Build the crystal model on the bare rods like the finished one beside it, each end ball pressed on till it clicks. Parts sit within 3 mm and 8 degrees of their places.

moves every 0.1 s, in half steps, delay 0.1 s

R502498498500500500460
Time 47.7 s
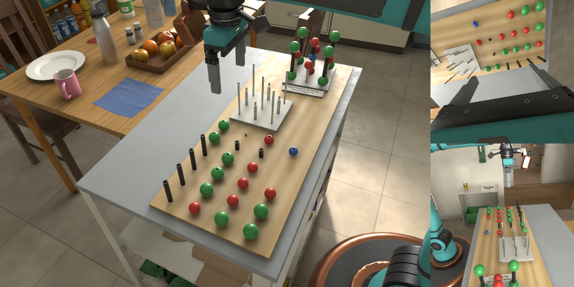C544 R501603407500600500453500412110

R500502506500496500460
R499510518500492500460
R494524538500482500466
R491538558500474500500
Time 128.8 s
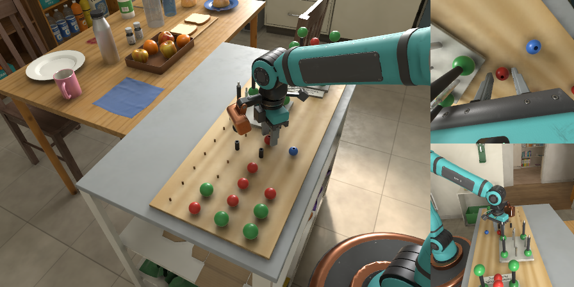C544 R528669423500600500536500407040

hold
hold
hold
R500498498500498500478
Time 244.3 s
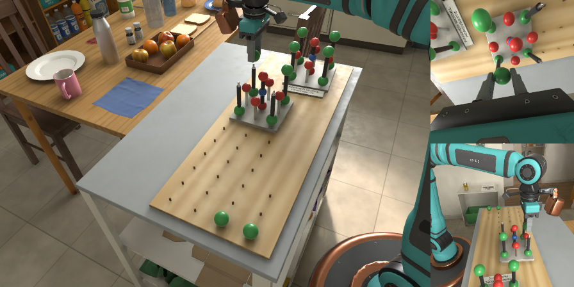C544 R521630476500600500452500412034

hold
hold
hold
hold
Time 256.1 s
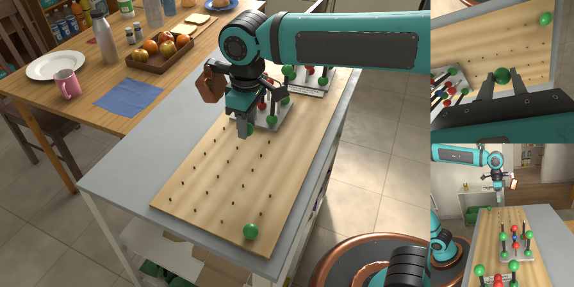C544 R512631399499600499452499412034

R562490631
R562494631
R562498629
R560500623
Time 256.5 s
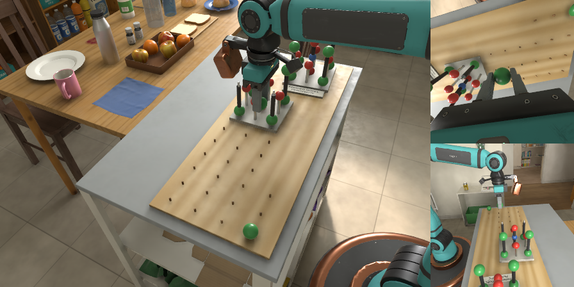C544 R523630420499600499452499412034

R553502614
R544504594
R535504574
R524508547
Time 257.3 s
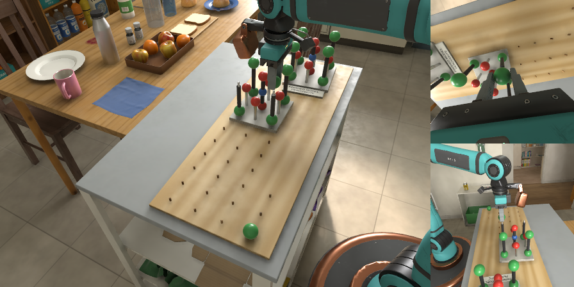C544 R532632441500600500452500412034

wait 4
R500498496
hold
hold
hold
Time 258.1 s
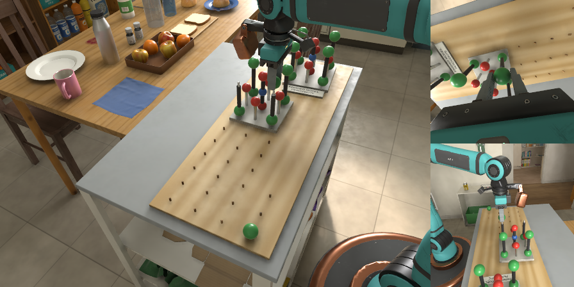C544 R532632440500600500452500412034

R500506498
R500514500
R500520500
R502522498
R502520498
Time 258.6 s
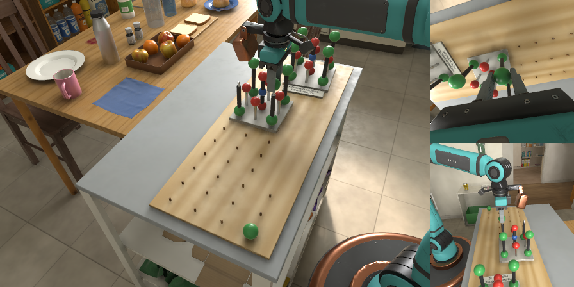C544 R532635441500600500452500412034

R502514498
R502508498
hold
hold
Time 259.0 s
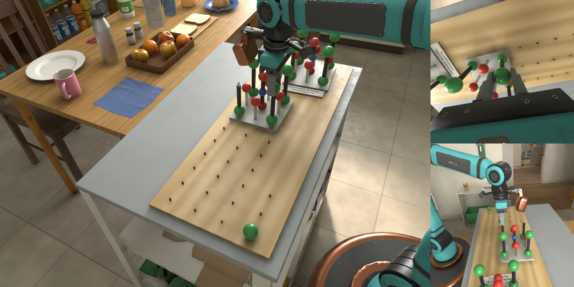C544 R532637441500600500452500412034

R500498498
hold
hold
R502498498500500500510
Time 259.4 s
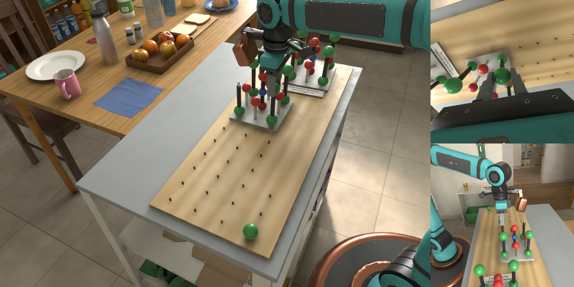C544 R532637440500600500452500412034

hold
hold
hold
R500492498
R500480498
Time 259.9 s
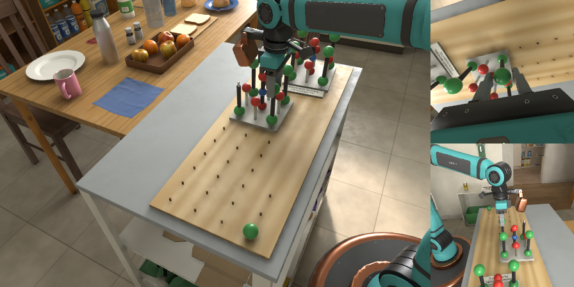C544 R532637440500600500452500412044

R502468498
R502460498
R502460498
R500466498
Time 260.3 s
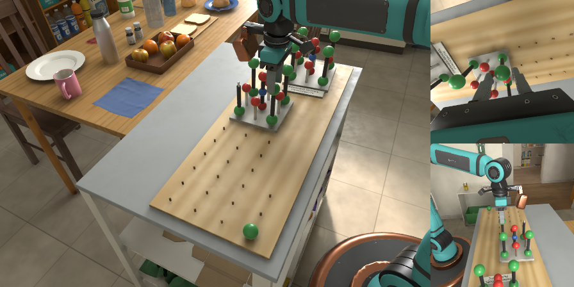C544 R532632440500600500452500412044

R500478498
hold
R502494498
hold
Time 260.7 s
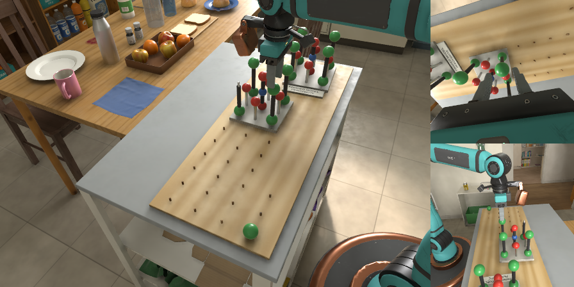C544 R532629440500600500452500412044

R502496498500500500460
R502498498500500500460
R500498498500500500470
hold
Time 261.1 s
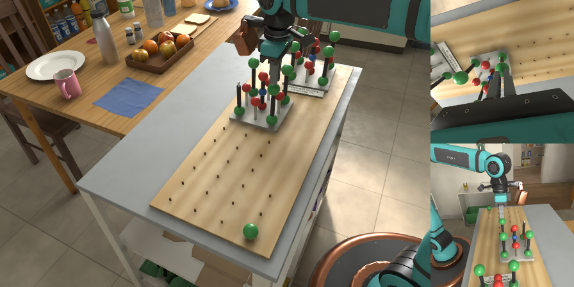C544 R532629440500600500452500412000

hold
hold
R502502498
R502512498
R502520498
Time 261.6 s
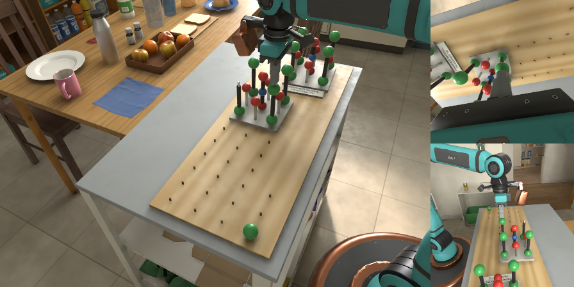C544 R532630440500600500452500412000

R502528498
R502528498
R500534498
R500536498
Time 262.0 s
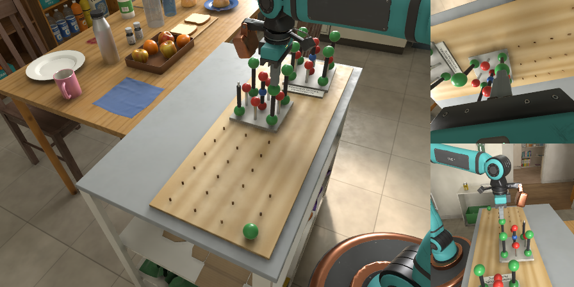C544 R532631440500600501452500412000

hold
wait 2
R500520498
R500502496
R497478488
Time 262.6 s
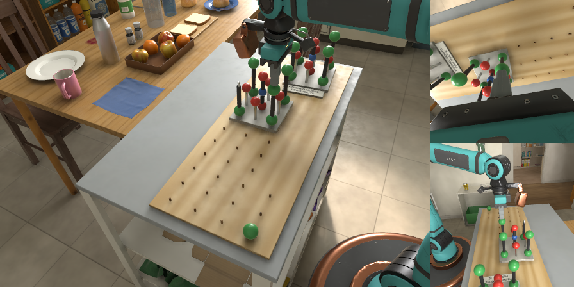C544 R532631440500600500452500412000

R495458470500500500540
R487446437500500500540
R481450403500500500540
R474468379500500500527
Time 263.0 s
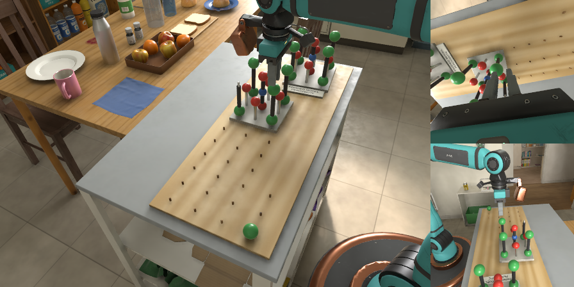C544 R530625432500600500452500412040

R472482367
R470492363
R470498361
R470504361
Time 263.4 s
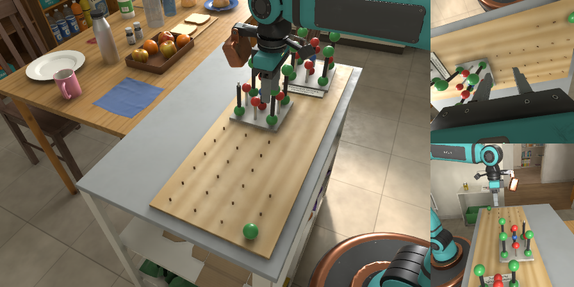C544 R525623411501600501452501412046

R470508361
R470514363
R470518363
R470526363
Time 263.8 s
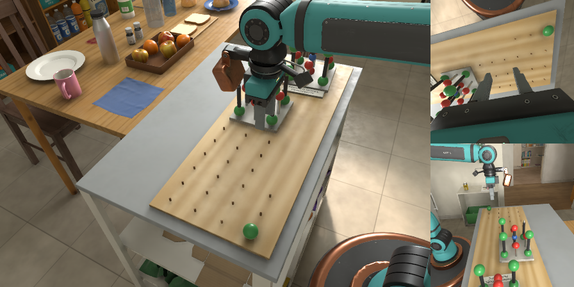C544 R519625388501600501452501412046

R472532365498500502500
R472542369
R472554375
R475568383
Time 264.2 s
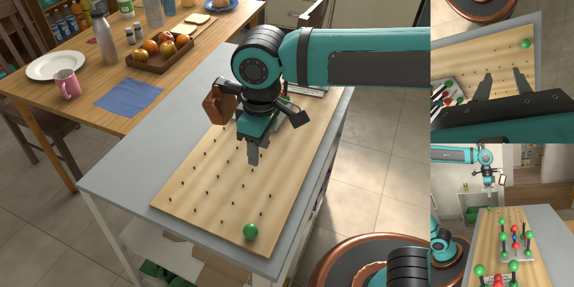C544 R514632367500600501452501412046

R475582393
R482596413
R485602433
R492596456
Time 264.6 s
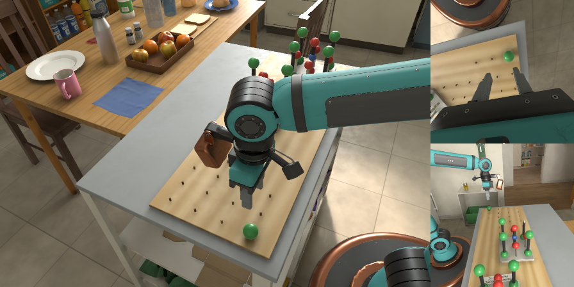C544 R510647351500600501452501412046

R495582474
R499562488
R502542494
R502522498
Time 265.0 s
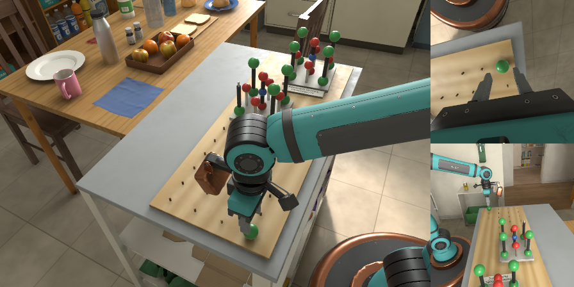C544 R509659348500600500452500412046

hold
hold
hold
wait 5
R502510500
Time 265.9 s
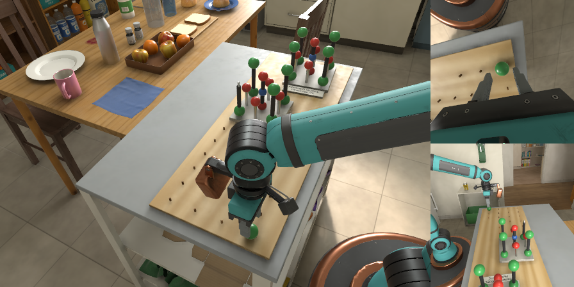C544 R509660348500600500452500412046

R502522500
R502536500
R502542500
R502538500
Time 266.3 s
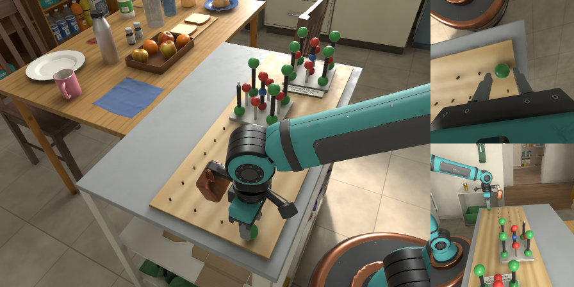C544 R509665348500600500452500412046

R502528500
R502514500
hold
hold
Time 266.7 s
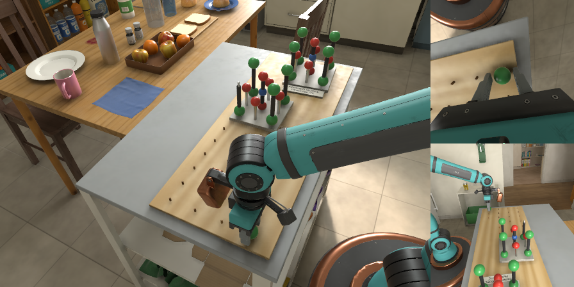C544 R509669348500600500452500412046

hold
R502498500500500500478
hold
hold
hold
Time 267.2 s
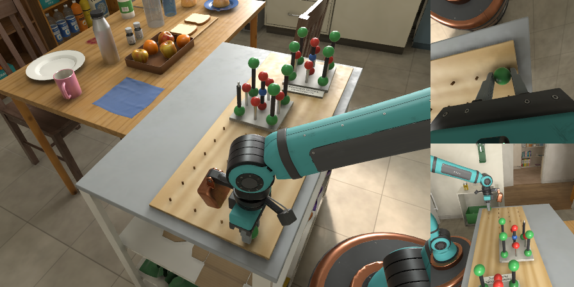C544 R509669348500600500452500412034

R500488500
R500472500
R500444502
R502416508
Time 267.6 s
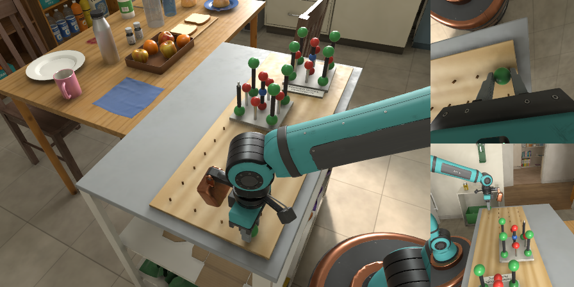C544 R509665348500600500452500412034

R501394526
R500386550
R500390576
R501404600
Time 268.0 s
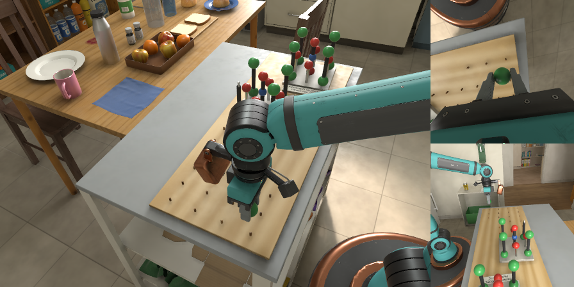C544 R509648355500600500452499412034

R499420616
R500436628
R498450634
R498460638
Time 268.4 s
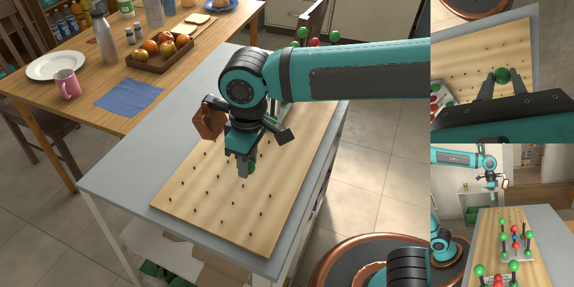C544 R509636375500600499452499412034

R499468642
R499474644
R499482644
R499486644
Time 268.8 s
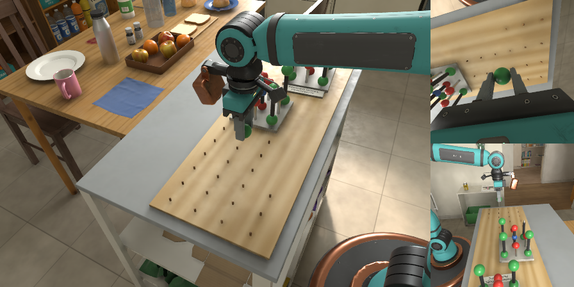C544 R508631398500600499452499412034

R499490644
R499494646
R499496646
R499498646
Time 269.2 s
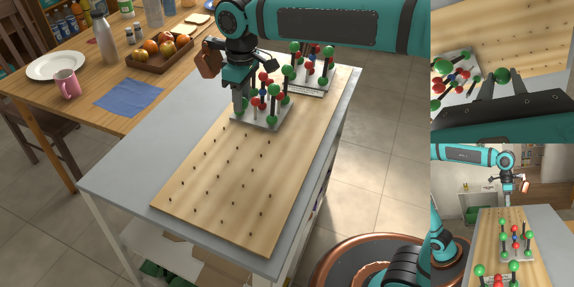C544 R508630422500600499452499412034

R498500640
R498502630
R499504612
R498504592
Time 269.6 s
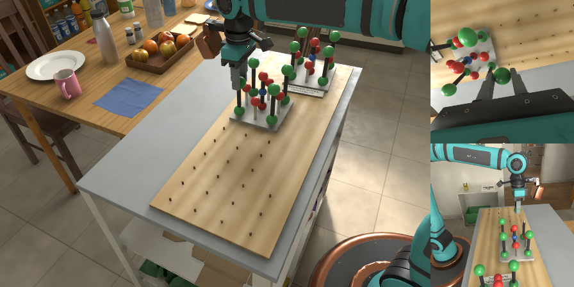C544 R508630444500600499452499412034

R499506566
R500508540
R501508520
hold
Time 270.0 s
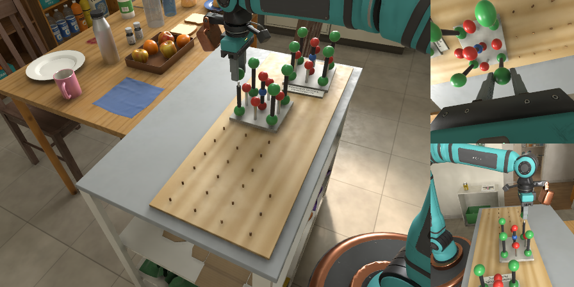C544 R508632454500600500452500412034

hold
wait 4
R500498494
hold
hold
